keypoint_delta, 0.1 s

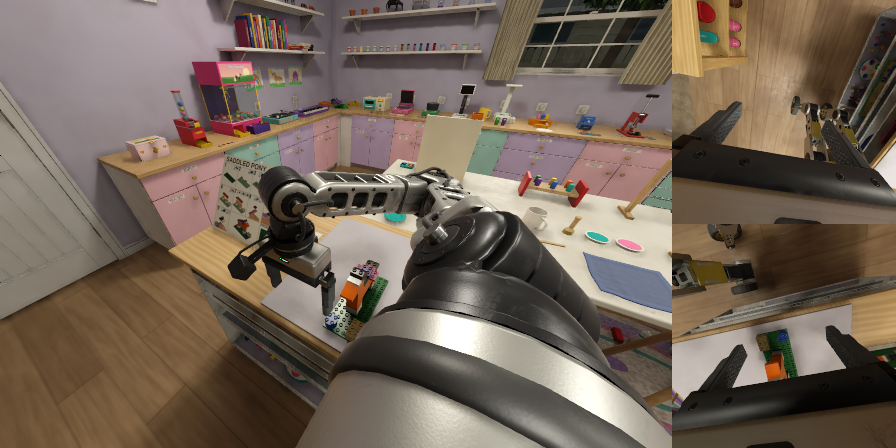R -66 351 264, 0 100 0, -86 0 51, 110. L -473 182 -258, 0 100 0, 53 0 85, 110. Base. Head -58 36. Camera 559, 0 59 81, 100 0 0

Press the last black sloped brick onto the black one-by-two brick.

R492503491500500502500500502 L500500500 B500500500 E501500
